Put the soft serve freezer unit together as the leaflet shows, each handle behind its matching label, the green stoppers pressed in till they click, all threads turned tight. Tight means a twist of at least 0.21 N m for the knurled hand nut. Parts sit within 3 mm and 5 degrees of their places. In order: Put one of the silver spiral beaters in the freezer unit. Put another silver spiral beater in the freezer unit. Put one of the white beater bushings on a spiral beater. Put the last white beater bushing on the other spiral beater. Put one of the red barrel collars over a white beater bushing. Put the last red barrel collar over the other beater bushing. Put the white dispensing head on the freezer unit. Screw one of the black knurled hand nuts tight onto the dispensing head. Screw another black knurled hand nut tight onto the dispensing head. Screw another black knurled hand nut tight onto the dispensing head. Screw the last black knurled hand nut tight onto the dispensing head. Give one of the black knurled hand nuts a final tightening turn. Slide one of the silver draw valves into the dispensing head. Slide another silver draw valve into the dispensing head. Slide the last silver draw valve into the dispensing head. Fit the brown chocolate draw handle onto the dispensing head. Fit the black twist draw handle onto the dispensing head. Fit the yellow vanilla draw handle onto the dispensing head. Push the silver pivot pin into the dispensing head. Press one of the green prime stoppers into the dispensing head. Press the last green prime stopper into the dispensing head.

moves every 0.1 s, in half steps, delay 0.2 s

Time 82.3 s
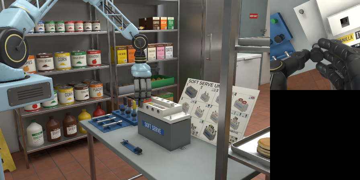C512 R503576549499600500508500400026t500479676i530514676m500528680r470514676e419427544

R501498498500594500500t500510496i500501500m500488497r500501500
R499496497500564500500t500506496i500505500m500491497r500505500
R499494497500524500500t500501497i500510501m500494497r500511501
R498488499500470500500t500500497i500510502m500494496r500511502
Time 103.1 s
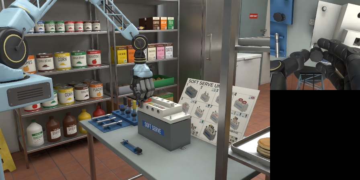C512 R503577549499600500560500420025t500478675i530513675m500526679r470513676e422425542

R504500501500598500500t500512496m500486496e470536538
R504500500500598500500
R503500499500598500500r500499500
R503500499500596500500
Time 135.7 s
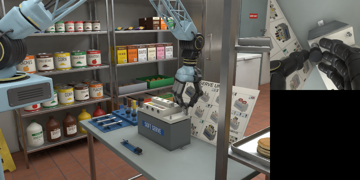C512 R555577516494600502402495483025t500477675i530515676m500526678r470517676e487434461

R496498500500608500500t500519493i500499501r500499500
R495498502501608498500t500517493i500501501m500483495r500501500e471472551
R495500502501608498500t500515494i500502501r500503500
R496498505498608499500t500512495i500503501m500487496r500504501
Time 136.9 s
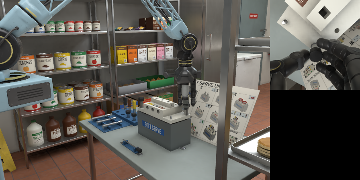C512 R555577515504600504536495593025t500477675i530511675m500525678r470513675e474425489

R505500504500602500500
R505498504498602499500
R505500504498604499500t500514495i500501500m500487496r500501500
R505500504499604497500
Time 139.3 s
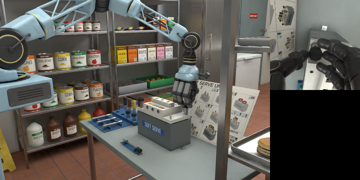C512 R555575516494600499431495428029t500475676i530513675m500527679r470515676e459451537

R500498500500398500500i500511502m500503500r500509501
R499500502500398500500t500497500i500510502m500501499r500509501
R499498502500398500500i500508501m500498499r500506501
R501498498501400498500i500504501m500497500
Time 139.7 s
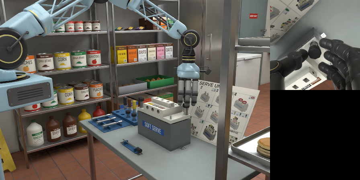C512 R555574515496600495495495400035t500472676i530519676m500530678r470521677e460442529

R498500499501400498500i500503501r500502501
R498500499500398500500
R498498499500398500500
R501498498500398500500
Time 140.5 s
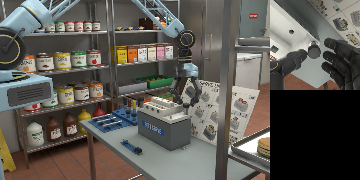C512 R555574516505600495599495484033t500471675i530527678m500527678r470527678e464429512

R499500497502398501500
R501498498502398501500
R501498498502400501500
R500498500500400500500
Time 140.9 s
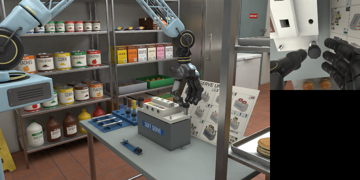C512 R555574516506600500584495553034t500470676i530527678m500527678r470527678e468425500

R500500500500398500500
R501500498500398500500
R501500496502398501500
R503498499502396501500e526510444
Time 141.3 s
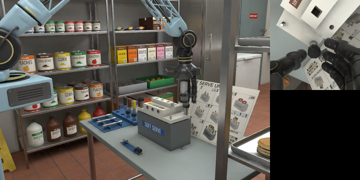C512 R555574516505600504528495596034t500470676i530527678m500527678r470527678e473423486

R502500501500396500500
R499502502500394500500
R500504500499394502500
R501510498500394500500
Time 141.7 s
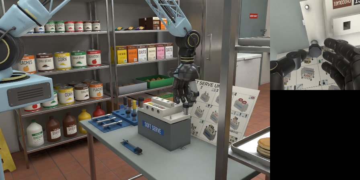C512 R555574516501600506455495589034t500470676i530527678m500527678r470527678e478425475

R502518501500400500500t500501500i500499500m500498500r500499500
R499518502502432501500t500504500i500495500m500495500r500495500
R502510501t500508500i500492500m500492500r500492500
R498504499500496500500t500510500i500489500m500499500r500489500
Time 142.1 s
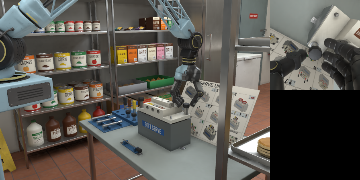C512 R555576516497600505406495535033t500470676i530527678m500527678r470527678e484430465

Rt500510500i500495500m500500499r500495500
R500502500t500498500i500495500r500495500
Rt500509497i500496499m500491498r500496499
R497502501500504500500t500519492i500491496m500484496r500491496
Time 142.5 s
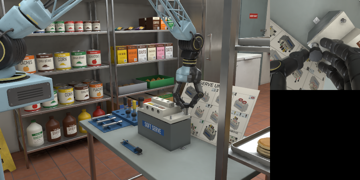C512 R555577516496600504403495523027t500476676i530518678m500527679r470518678e485432464

R497500501500536500500t500529486i500487494m500480494r500487494
R497500501500576500500
R496500500500600500500t500527487m500478493
R495498502500604500500
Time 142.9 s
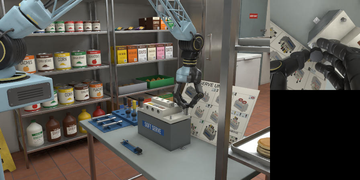C512 R556577515496600505405495532025t500478675i530509675m500526678r470509675e485431465

R494498504500604500500t500526488i500499500r500499500
R495498507500604500500
R497498507498604499500
R497498507498604499500
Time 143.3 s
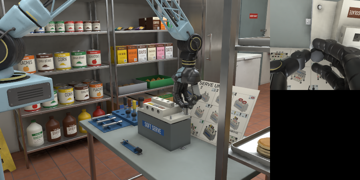C512 R555577515500600507449494586024t500480675i530503672m500527679r470503672e481428473

R499498508498604499500e469492574
R501498509499604497500e468496576
R503498510499604497500e468502576
R505498510498606499500e471508575
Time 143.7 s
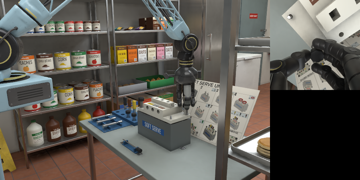C512 R555577514503600505519495598024t500480675i530503672m500527679r470503672e475425484

R505498508500604500500e473512575
R507498509500604500500e474516573
R508498507498604499500e474520572
R508498507498604499500
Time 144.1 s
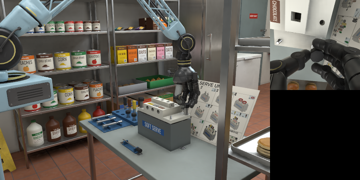C512 R554577515505600501580495560024t500479675i530503672m500527678r470503672e470426498

R509498506498596499500
R509498504498586499500
R510498502498580499500
R510498502501578498500
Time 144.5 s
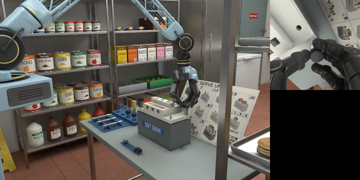C512 R554577516504600497600495493024t500479675i530503672m500527679r470503672e465430511

R511498500501578498500
R509498499500580500500
R510498497500580500500
R508498497500578500500
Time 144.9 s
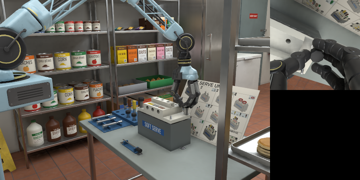C512 R554577516502600494581495442024t500479675i530503672m500527679r470503672e463435520

R508498497500578500500e495532535
R508498495500580500500
R507498494500580500500
R505498493500578500500
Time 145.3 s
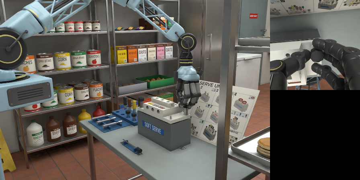C512 R554577516499600494539495408024t500480675i530503672m500527679r470503672e461440527

R505498493500562500500
R507496492501544498500
R510496491501532498500t500524489m500475492
R510496491501528498500t500523489
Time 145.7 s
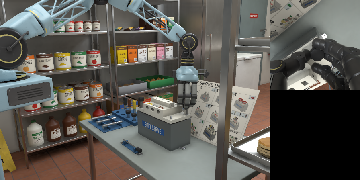C512 R554578517495600495490495401023t500481675i530503672m500528679r470503672e461445531

R508496490498528499500
R501500498500494500500i500499500m500474491
hold
Rt500524489i500498500m500473491r500498500
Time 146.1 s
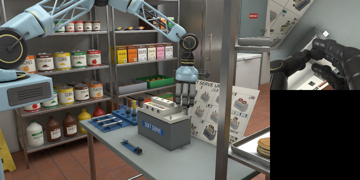C512 R554578517495600496471495404023t500481675i530502672m500527679r470503672e460446533

hold
hold
R503500497500514500500t500522490i500498499
R503500497500526500500
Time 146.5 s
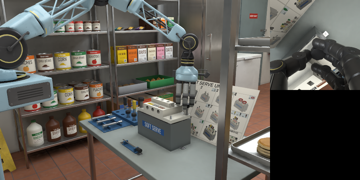C512 R554578517495600496478495403022t500482674i530502673m500528679r470502672e460446532

R503500497501534498500t500521491i500499500m500473491r500501501
R501500496501532498500t500520491i500501500r500502501
R503500493500522500500t500518492
Ri500503501m500474491
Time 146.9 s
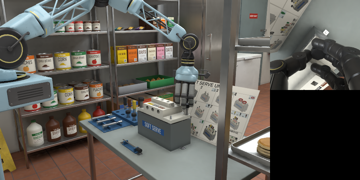C512 R554578518494600497465495407022t500483674i530501672m500528679r470501673e460447533

Rt500517493r500502501
R502500494501504498500t500516493m500475492
Ri500504502r500501500
Rt500512495i500503501m500481494
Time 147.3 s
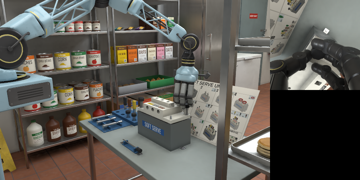C512 R554578518494600497457495410022t500483675i530500672m500528679r470503673e460448533

R502498494t500504499i500501501m500493499
Rt500499500i500501500m500500501
Rm500501500r500501500
R500498494t500500499i500502500
Rt500500499i500503500m500501499r500502500
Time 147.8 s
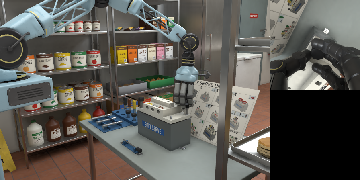C512 R554577517494600498456495410025t500481675i530500672m500529680r470504673e460447533

Rt500499499i500505501m500503499r500504500
Rt500494500i500516504m500505499r500511502
R501496498t500489500i500526505m500507499r500519503
R501480498500496500500t500485500i500527505m500507499r500521503
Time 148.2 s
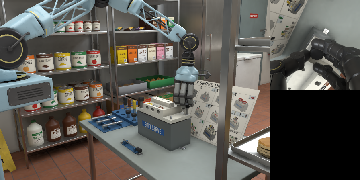C512 R554577517494600498456495410030t500478675i530502671m500531679r470507673e460447533

R500462500500486500500t500491501i500521504m500504500r500516503
R496454505500456500500t500496501i500509502m500501500
R489458511500424500500i500502501m500498500r500504501e479458488
R481464521499404497500t500501500m500497500
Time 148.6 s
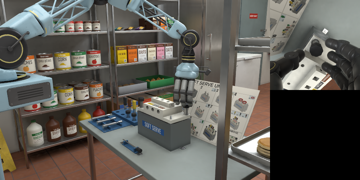C512 R554572517495600497462495408049t500465676i530531678m500538678r470529677e459445532

R473470530499398497500m500497500
R462478541500396500500m500497500r500501500
R454486551500396500500m500497500
R444496562500396500500m500497500
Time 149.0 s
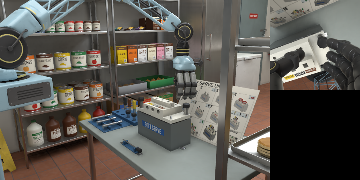C512 R550566522499600494529495404046t500466676i530531678m500535678r470531678e454435529

R435500573501398498500
R427508583501398498500
R420516589500398500500
R414522593502402501500e470480499
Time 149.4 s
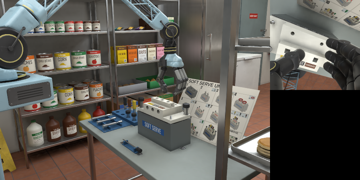C512 R538565535503600495586495449043t500466676i530531678m500532678r470532678e447425525

R417526592502406501500e477486499
R422526585502404501500
R427524583502400501500
R424528584502404501500
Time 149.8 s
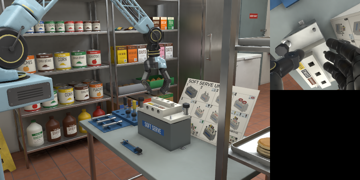C512 R522570554506600499598494517043t500466676i530531678m500532678r470532678e441420525

R419532591502408501500
R416536594501406503500
R419540591501400503500
R429542582502398501500
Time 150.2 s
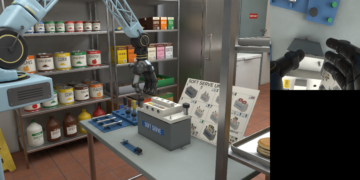C512 R506576573505600503565495575043t500466676i530531678m500532678r470532678e440419524

R437542574502398501500
R446544563501398503500
R454544553501398503500
R465546540501398503500
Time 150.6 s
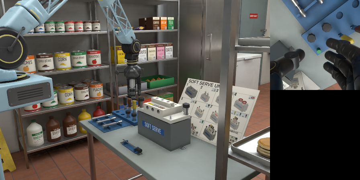C512 R491584589501600505498495600043t500466676i530531678m500532678r470532678e445425527

R473546530501402503500
R484542519501414503500e540542503
R491534512502428501500e532534502
R495524507500448500500e524524499
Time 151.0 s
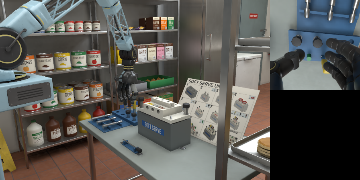C512 R484594597496600503433495574043t500466676i530531678m500532678r470532678e454434528

R499516502500468500500
R500508500500486500500
hold
hold
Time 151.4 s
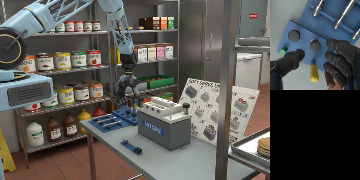C512 R483598599495600502413494548043t500466676i530531678m500532678r470532678e459440528

R501500498500500500500
R503502499
R500516500
R499534502502498501500
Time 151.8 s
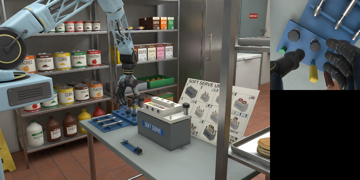C512 R483599599495600502412495547043t500466676i530531678m500532678r470532678e459440528

R499550502
R501552503502498501500t500502500i500499500m500498500r500498500
R499544502t500505500i500495500m500494500r500495500
R499530502503498499500t500509500i500492500m500491500r500491500
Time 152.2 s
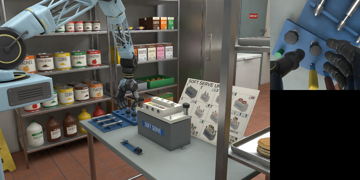C512 R483606599494600502412494546043t500466676i530531678m500532678r470532678e461444530

R500516500t500511500i500489500m500489500r500490500
Rt500511500i500489500m500493500r500489500
Rt500503499i500500499m500498499r500499500
Rt500505497i500501499m500494497r500500499
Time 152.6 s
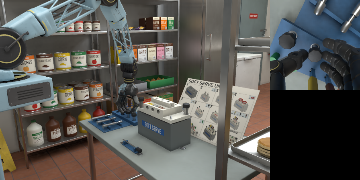C512 R483611599494600503411494545027t500474676i530522678m500525679r470522678e463449532

Rt500508496i500500498m500491496r500500498
Ri500498499
R500494500t500509497i500496499m500489497r500496499
R500474500i500497500
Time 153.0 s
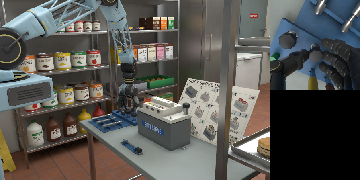C512 R483612599495600503411494545026t500476675i530520677m500526678r470520677e463449532

R501446498r500498500
R503410493500498500500m500488497
R508382484498496499500
R516370470497494501500
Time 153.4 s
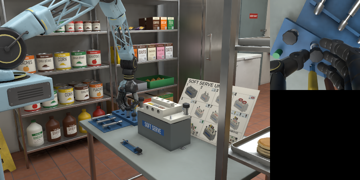C512 R483604599495600504411494545026t500477675i530517676m500526679r470517676e462446530

R524372456499494502500
R536384435499494502500
R545396419499494502500
R553414403497494501500
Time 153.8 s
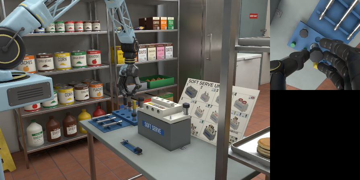C512 R487579592495600503409494542026t500477675i530517676m500526679r470517676e459429518

R559432392497494501500
R565452384499494502500
R566464380499494502500e508468419
R568476376
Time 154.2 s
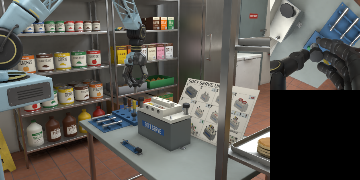C512 R498562572495600503408494538026t500477675i530517676m500526679r470517676e458415499

R567482378497496501500
R568490376498496499500
R570490377498496499500
R567494378500496500500t500508498m500487496r500499500
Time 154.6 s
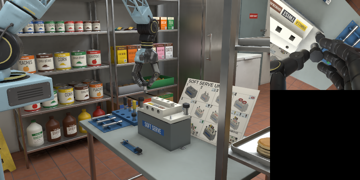C512 R511558547494600502406494535026t500477675i530517676m500526679r470517676e460410483

R567498378499496502500
R567510378497496501500
R565520384498496499500
R553534403500494500500
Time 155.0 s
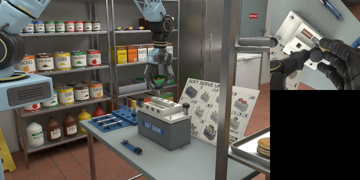C512 R525557522494600502405494532026t500477675i530517676m500526679r470516676e463408468

R540544425500494500500
R523546457498496499500
R511538483499498497500
R501520496499498497500
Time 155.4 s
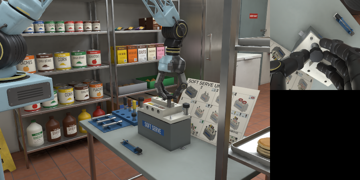C512 R535564503493600502404493528026t500477675i530517676m500526679r470516676e470413457

hold
hold
hold
Ri500499500m500486496
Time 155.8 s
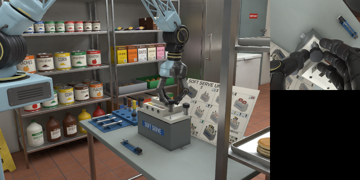C512 R536568502494600501404494527026t500477675i530517676m500526679r470516676e472415457

hold
R499506502499500502500
R501518503500500504500
R503526503
R504524501
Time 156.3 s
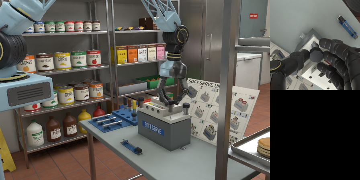C512 R535569502494600501404494527026t500477675i530516676m500526679r470516676e472416458

R502518501500500500500
R500514500
R500510500
R500504500
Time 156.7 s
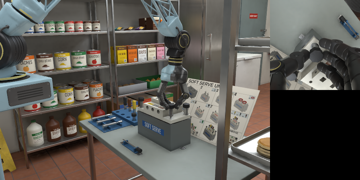C512 R536574502492600501404492527025t500477675i530516676m500526679r470516676e476419458

hold
hold
R497502497503500497500t500510497i500498500m500484495r500498500
R494504498507508492500t500515495i500496499m500482494r500496499
